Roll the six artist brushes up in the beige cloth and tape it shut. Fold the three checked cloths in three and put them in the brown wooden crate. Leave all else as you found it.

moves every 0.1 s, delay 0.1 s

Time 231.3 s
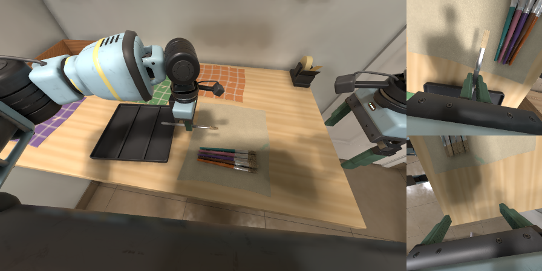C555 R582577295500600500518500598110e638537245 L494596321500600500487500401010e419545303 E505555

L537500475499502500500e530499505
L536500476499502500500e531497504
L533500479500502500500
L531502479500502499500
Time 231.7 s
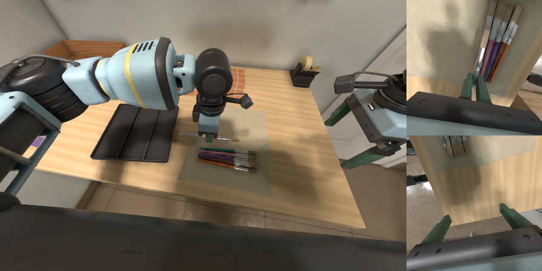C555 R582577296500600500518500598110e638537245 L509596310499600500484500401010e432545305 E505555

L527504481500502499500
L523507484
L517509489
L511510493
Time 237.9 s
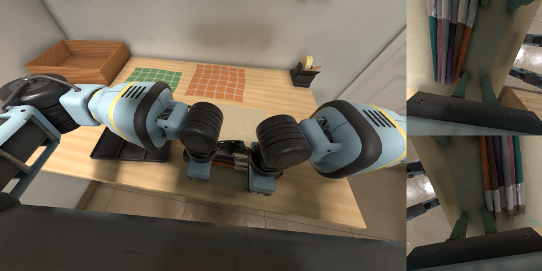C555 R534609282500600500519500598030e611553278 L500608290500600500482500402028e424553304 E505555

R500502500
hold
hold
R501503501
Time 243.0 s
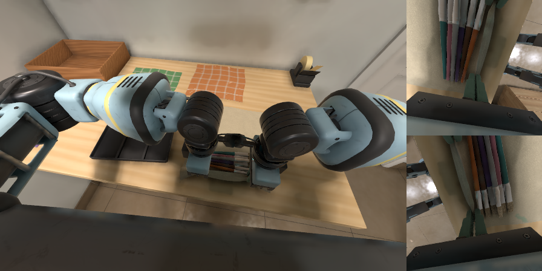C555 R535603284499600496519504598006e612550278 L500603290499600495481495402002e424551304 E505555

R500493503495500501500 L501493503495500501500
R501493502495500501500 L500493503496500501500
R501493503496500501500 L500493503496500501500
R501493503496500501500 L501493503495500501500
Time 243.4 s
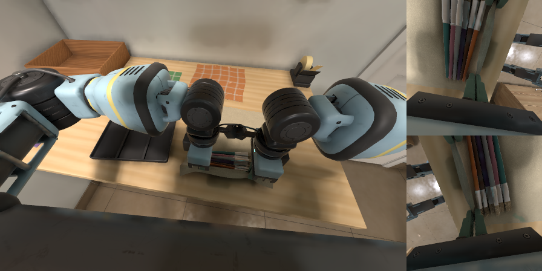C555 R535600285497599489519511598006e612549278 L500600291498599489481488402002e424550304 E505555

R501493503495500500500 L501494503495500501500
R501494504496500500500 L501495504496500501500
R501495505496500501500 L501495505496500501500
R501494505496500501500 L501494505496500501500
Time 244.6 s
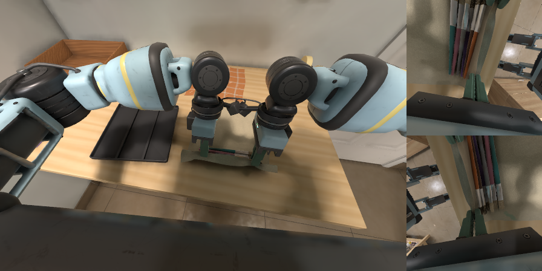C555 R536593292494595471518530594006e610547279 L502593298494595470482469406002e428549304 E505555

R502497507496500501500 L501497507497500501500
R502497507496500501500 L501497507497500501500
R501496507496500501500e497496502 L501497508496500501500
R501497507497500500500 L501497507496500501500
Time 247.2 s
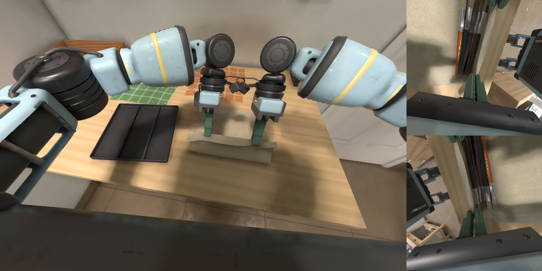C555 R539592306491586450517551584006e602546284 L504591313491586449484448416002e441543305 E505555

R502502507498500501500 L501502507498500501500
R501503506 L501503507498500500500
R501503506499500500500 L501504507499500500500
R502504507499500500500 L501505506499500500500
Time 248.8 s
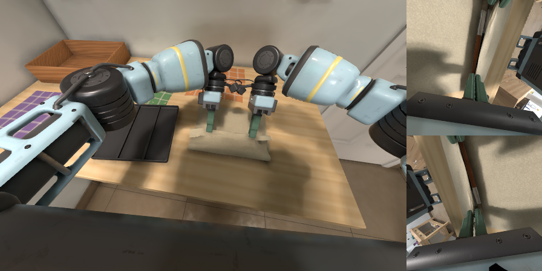C555 R541600317489582444516557581006e595550287 L506600323490582444485443419002e453549303 E505555

hold
hold
L500500501
hold
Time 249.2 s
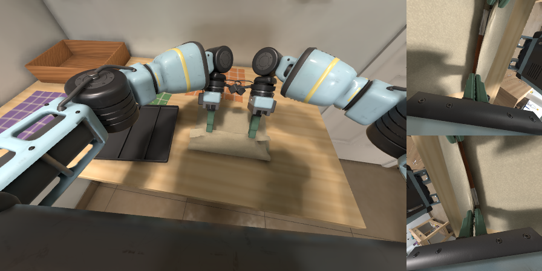C555 R541601317489582444516557581006e594551287 L506601324490582443485442420002e455550303 E505555

hold
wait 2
R500501500
R500503501502500500500 L500503500503501500500
R500506501504499499500 L500506501505501500500
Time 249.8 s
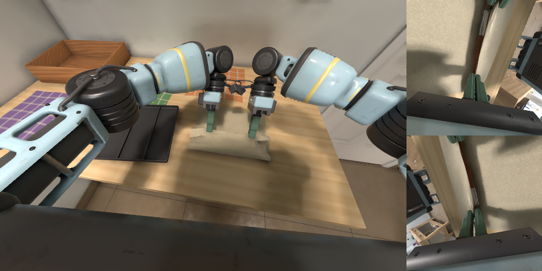C555 R541601317489582444516557581006e594551287 L506601324490582444484443420002e454550303 E505555

R501507501505499499500 L500507502506500500500
R501508501505500499500 L501507501506500499500
R500507501506500499500 L500506500506500499500
R500505499506500499500 L499506500506500499500
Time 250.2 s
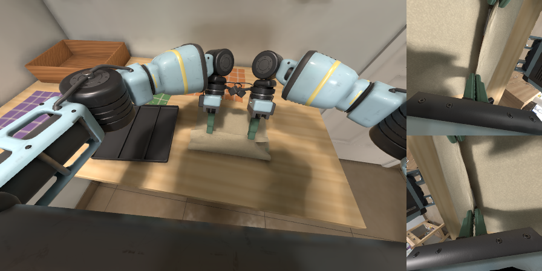C555 R541604318491586451516550585006e596551286 L507604324490587451483450415002e450550304 E505555

R500505499506500499500 L500505499506500499500
R500505499505500499505e506495498 L500504499505500499510
R500503499503500499500e503496499 L500502499503500499506e495496502
L500501500
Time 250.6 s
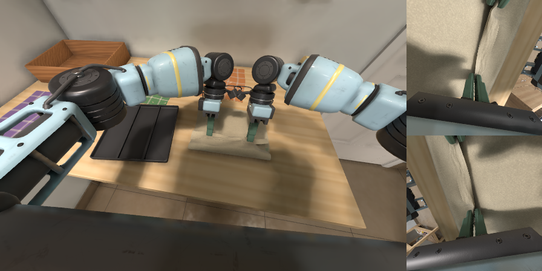C555 R541606317492590458517543589011e599550285 L506606324492590458483457411012e446549304 E505555

L500500500500500500505
hold
hold
R500500500500500500507 L500500500500500500507
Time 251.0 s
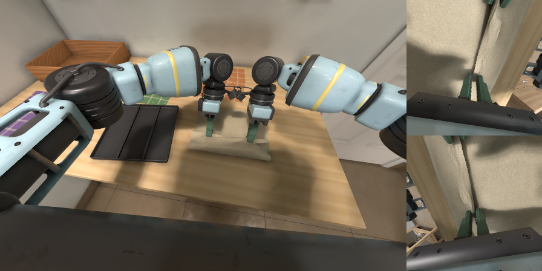C555 R541606317492590458517543589011e599550285 L506606324492591459483458411011e446549304 E505555

hold
L500501500
hold
R500500500500500500506 L500501500500500500506
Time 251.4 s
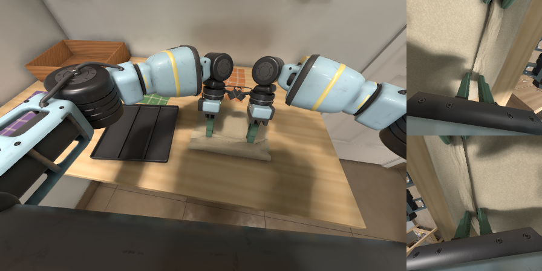C555 R541606317492591458517542589018e599550285 L506606324492591459483458411018e446549304 E505555

hold
R500499501500500500505 L500501501500500500505
R500496501501500500500 L500497501501500500500
R500492502502500500505 L500494502502500500506
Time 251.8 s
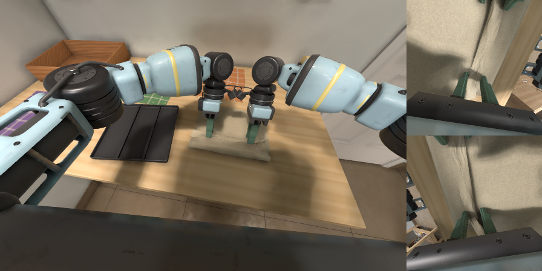C555 R541606317492591458517542589029e599550285 L506605324492591459483458411028e446548305 E505555

R501490503503500499500 L501491503503500499500
R501489503503500499506 L501490503503500499505
R500490502503500500500 L500489503503500500500
R500490502503500500505 L500490503503500500506
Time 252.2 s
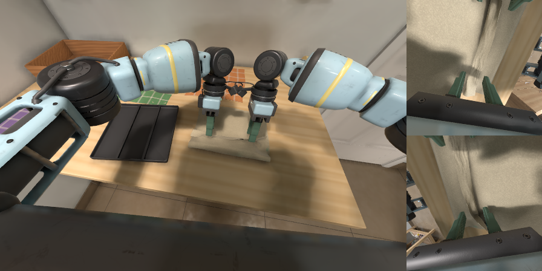C555 R541602318493592462517538591040e600547285 L507601325493592463483462409039e445545305 E505555

R500490503503500499500 L501490502503500499500
R500491503503500499500 L501491502503500499500
R500494501 L500494502
hold
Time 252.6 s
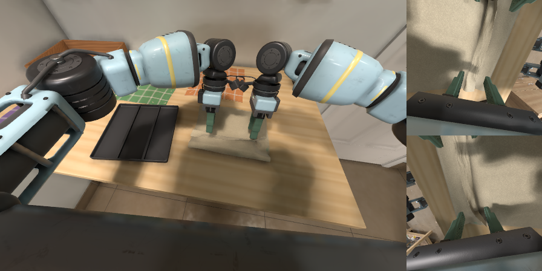C555 R541598319494594466517534592045e600545285 L507597326493594467482466408045e444543305 E505555

hold
hold
R498502496504500499514 L500501495504500499513
R496503491508500499527 L500501491508500498526
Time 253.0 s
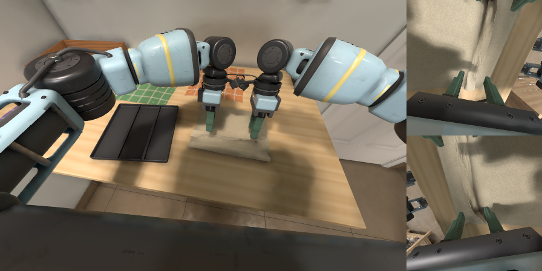C555 R541598319494595468518532593049e601545284 L507598325494595469482468407046e442543305 E505555

R496502488509500499500 L500501489509500498500
R496502489510500498523 L500501489509500498524e486492501
R496502490510500498500e509494495 L500502489509500498500
R496502489509500498514 L500501489510500498514
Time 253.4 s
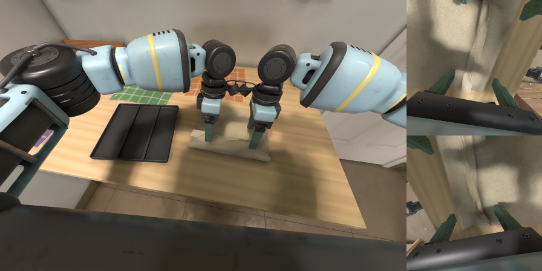C555 R539599314497598483518518597086e606544282 L507598320497598482481482403085e435540305 E505555

R496501489509500498500 L500501489510500498500
R496503489509500499500 L500502490509500498500
R497507494507500499500 L500507494506500499500
R499511498504500499500 L500511498503500500500
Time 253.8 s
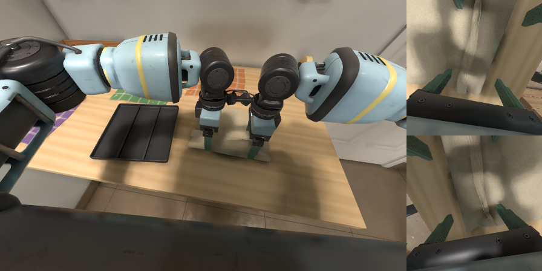C555 R538600310499600495519505598099e608543281 L507600317499600496481496402098e431539305 E505555

R500514500502500500500 L500514500502499500500
R500514500502500500500 L500514500502500499500
R501513500 L500514499502500499500
R500512499502500500500 L500512499502500500500
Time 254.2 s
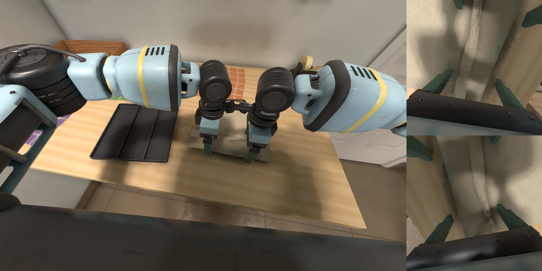C555 R538606310500600498518502598099e608546280 L507605316500600499481499402098e431542305 E505555

R500508500 L500508500
hold
hold
hold
R500500500500500499497 L500500499500500500497
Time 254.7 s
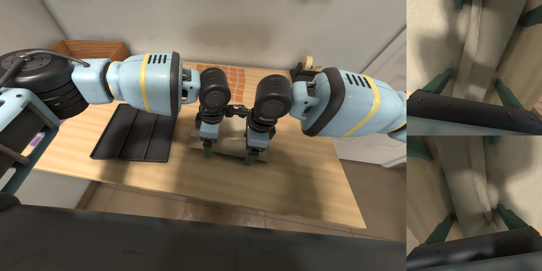C555 R538608310499600500519500598099e608547280 L507608316500600500481500402098e431543305 E505555

R500500499
R500500499500500500497 L499500499500500500497
R500500499500500500497 L499500499500500500497
R500500498 L500500498
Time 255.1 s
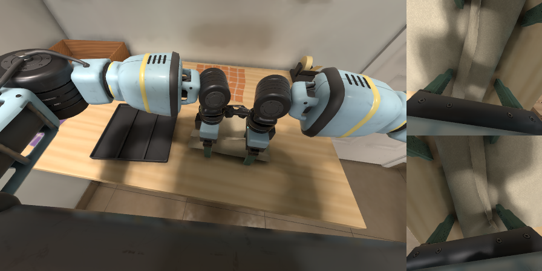C555 R538608309500600500519500598093e608547280 L507608316500600500481500402092e431543305 E505555

R499500498500500500497 L500500498500500500497
hold
R500500499500500500497 L500500499500500500497
R500500498 L500500499
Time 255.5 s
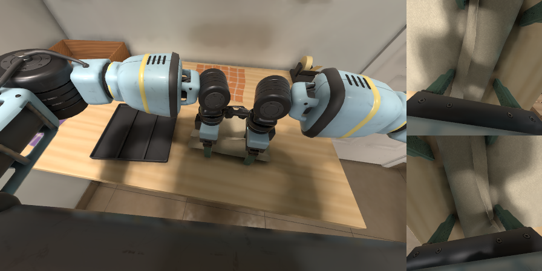C555 R537608309500600500519500598087e608547280 L507608315500600500481500402086e431543305 E505555

R500499498500500500497 L500499498500500499497
hold
R500500499500500500497 L500500499500500500497
L500501499
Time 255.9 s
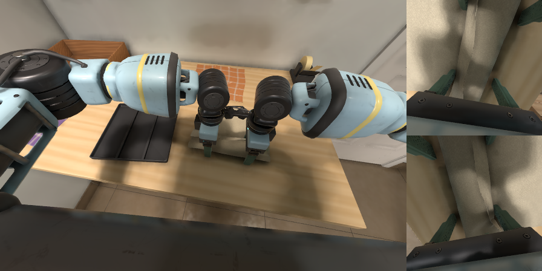C555 R537608308500600500519500598081e609547280 L507607315500600500481500402080e430543305 E505555

R500500500500500500497 L500500499500500500497
hold
R499500500500500500497 L500500500500500500497
hold
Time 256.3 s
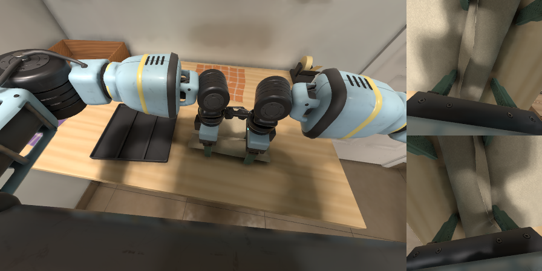C555 R537608308500600500519500598075e608547280 L506607314500600500481500402074e430543305 E505555

R500500500500500500497 L500500500500500500497
hold
R500500500500500500497 L500500500500500500497
hold
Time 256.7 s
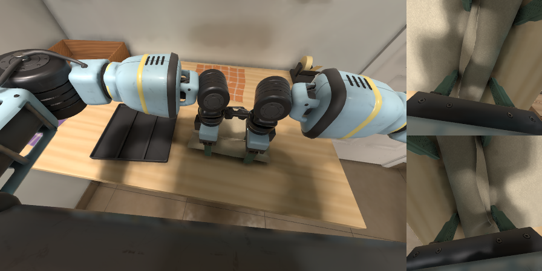C555 R537608308500600500519500598070e608547280 L506607314500600500481500402068e430543305 E505555

R500500500500500500497 L500500500500500500497
hold
R500500500500500500497 L500500500500500500497
hold
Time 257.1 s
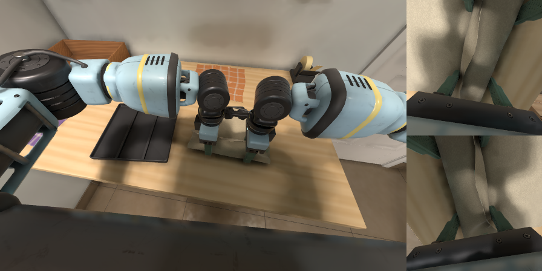C555 R537608308500600500519500598064e608547280 L506607314500600500481500402062e430543305 E505555

R500500500500500500497 L500500500500500500497
hold
R500500500500500500497 L500500500500500500497
hold
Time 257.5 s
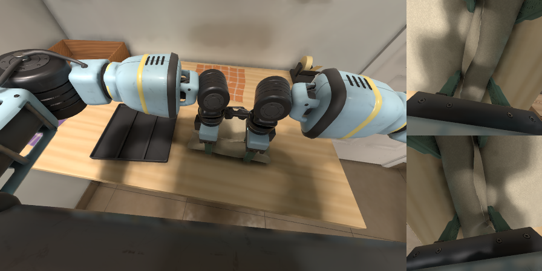C555 R537608308500600500519500598058e608547280 L506607314500600500481500402057e430543305 E505555

R500500500500500500497 L500500500500500500497
hold
R500500500500500500497 L500500500500500500497
hold
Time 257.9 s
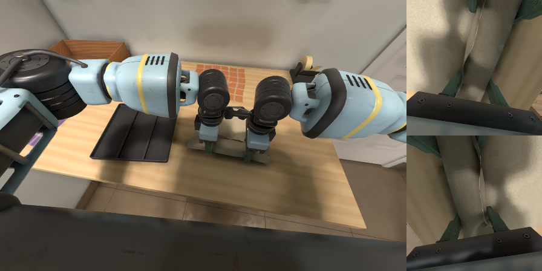C555 R537608308500600500519500598054e608547280 L506607314500600500481500402051e430543305 E505555

R500500500500500500497 L500500500500500500497
R500500500500500500497
R500500500500500500497 L500500500500500500497
R500500500500500500497
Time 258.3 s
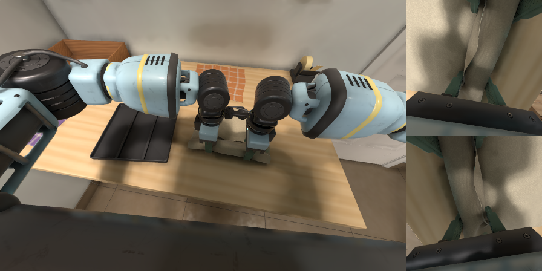C555 R537608308500600500519500598048e608547280 L506607314500600500481500402045e430543305 E505555

R500500500500500500497 L500500500500500500497
hold
hold
hold
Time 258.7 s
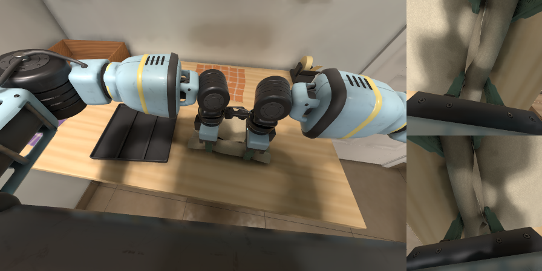C555 R537608308500600500519500598046e608547280 L506607314500600500481500402042e430543305 E505555

R500500500500500500497 L500500500500500500497
hold
R500501499500499500497 L500500500500500500497
hold
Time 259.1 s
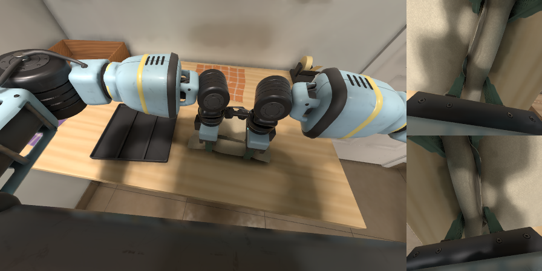C555 R537608308500600501519499598043e609547280 L506607314500600500481500402037e430543305 E505555

R500502499499500500497 L500500500500500500497
hold
R500503499499500500497 L500500501500500500497
hold
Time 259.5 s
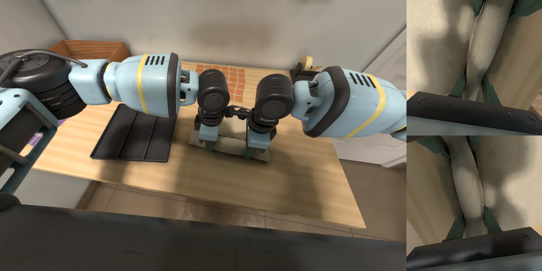C555 R537607308500600501519500598037e609547280 L506607315500600500481500402031e430543305 E505555

R500503500499500499497 L500500501500500500497
hold
R501502500499500500497
hold
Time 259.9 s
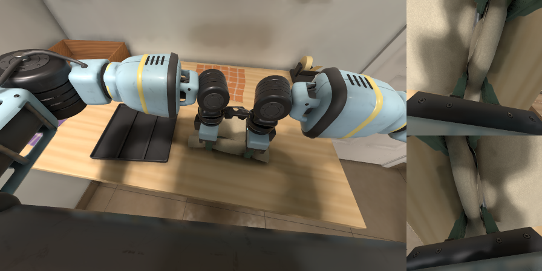C555 R537607308500600500519500598032e609547280 L506607315500600500481500402030e430543305 E505555

R500503500500500500497 L501500500
hold
R500503500499499500497 L500500500500500500497
L500500500500500500497
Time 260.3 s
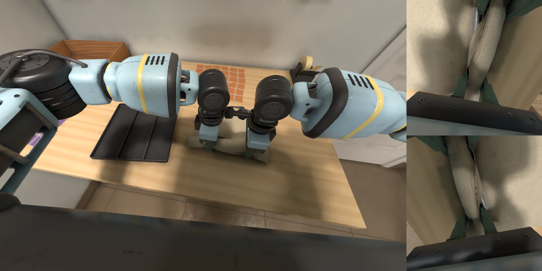C555 R537607308500600500518500598028e609547280 L506607315500600500481500402027e430543305 E505555

R500503500499500500497 L500501500500500500497
hold
R500504500500500500497 L500500500500500500497
hold
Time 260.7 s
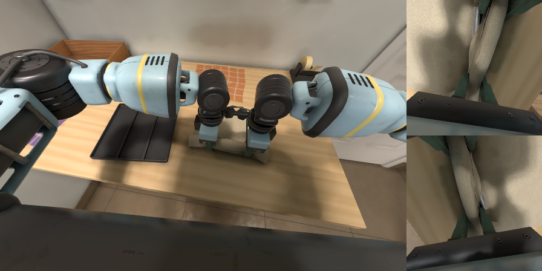C555 R537607308500600500518500598023e609547280 L506607314500600500481500402024e430543305 E505555

R500503500500500500497 L501500501500500500497
hold
R500503500500501499497 L500501501500500500497
hold
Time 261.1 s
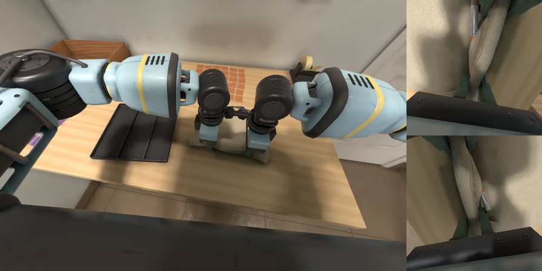C555 R537607308500600500519500598021e608547280 L506607315500600500481500402022e430543305 E505555

R500503500500500500497 L500501500500500500497
hold
L501500502501499500497
hold
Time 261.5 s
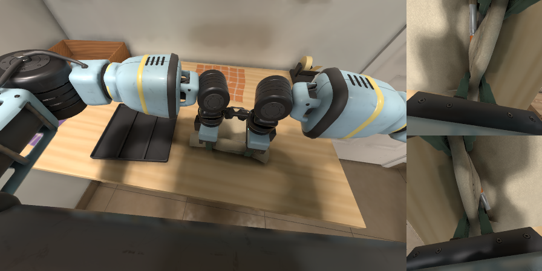C555 R537607308500600500519499598021e609547281 L506607314500600500481500402021e430543305 E505555

hold
hold
R500503500
hold
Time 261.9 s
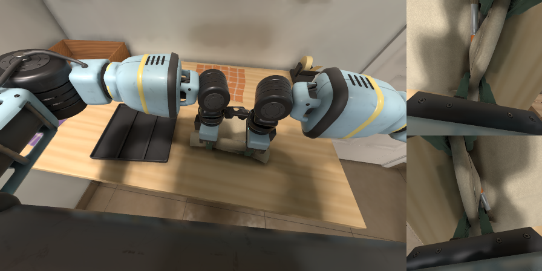C555 R537607308500600501519499598021e609547280 L506607315500600500481500402021e430543305 E505555

hold
hold
hold
hold
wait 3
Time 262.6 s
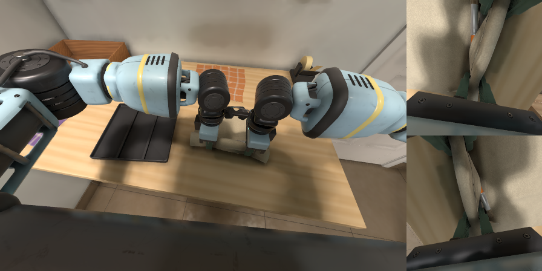C555 R537607308500600501519499598021e609547280 L506607315500600500481500402021e430543305 E505555

R500503500499500500497 L500501500500500500497
hold
hold
hold
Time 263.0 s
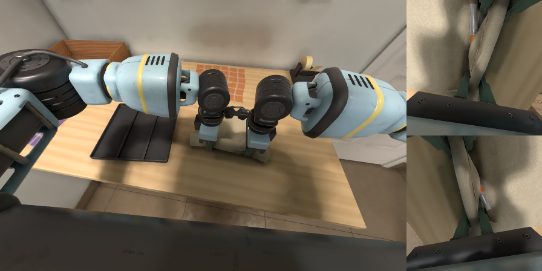C555 R537607308500600500519499598020e609547280 L506607315500600500481500402021e430543305 E505555

hold
hold
hold
R500503499499499500497
hold
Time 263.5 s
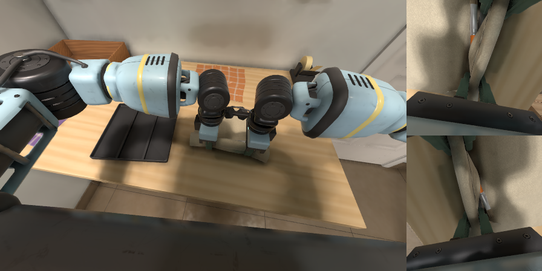C555 R537607308500600501519499598020e609547280 L506607314500600500481500402021e430543305 E505555

R500503499499500500500
hold
hold
hold
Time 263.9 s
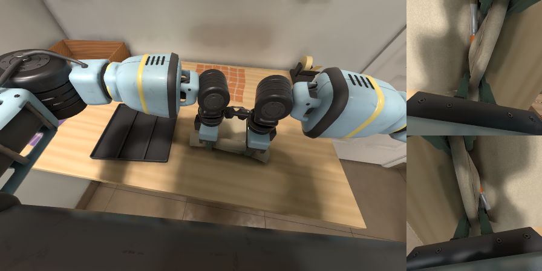C555 R537607308500600500519499598020e609547280 L506607314500600500481500402021e430543305 E505555

hold
hold
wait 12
R500503500499500500505
R500502500499500500504e499496501
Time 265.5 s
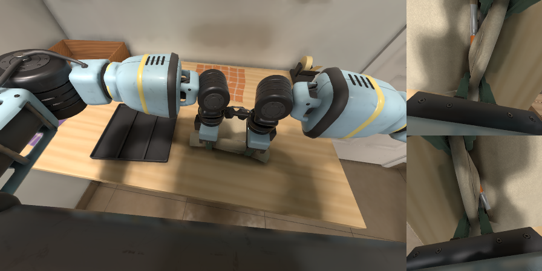C555 R537607308500600500519500598025e609547280 L506607315500600500481500402020e430543305 E505555

R500500501499500500509e499496501 L501500500500500499497
R500499502
R500498503499499500519 L500500500500500500497
R499498504
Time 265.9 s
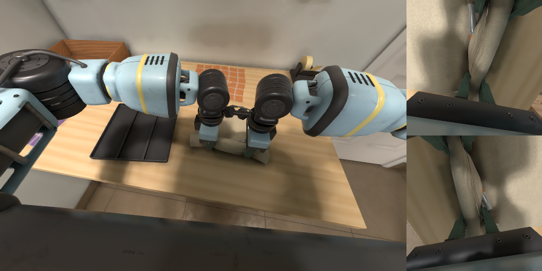C555 R537607309500600499518501598044e608546280 L506607314500600500481500402019e430543305 E505555

R497498505500500500511 L500500501500500500497
R497499506
R497499506500500500511
R497501505
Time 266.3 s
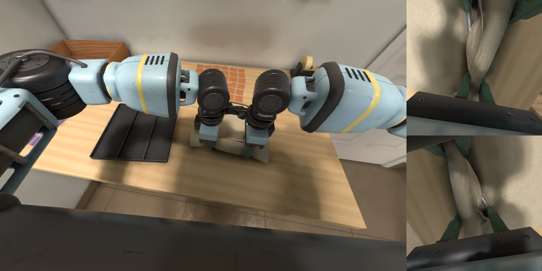C555 R536606311500600499518501598066e607545281 L506607315500600500481500402019e430543305 E505555

R496501505
R497503504
R498505501
R498506500
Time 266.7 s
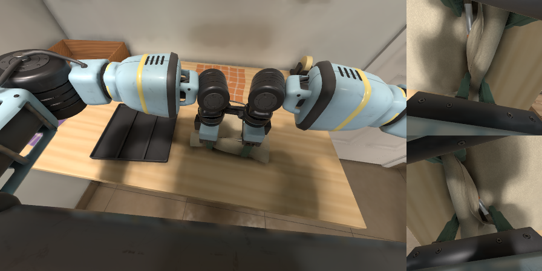C555 R535607312500600499518501598066e605546282 L506607315500600500481500402018e430543305 E505555

R498506500
R499504501
hold
hold
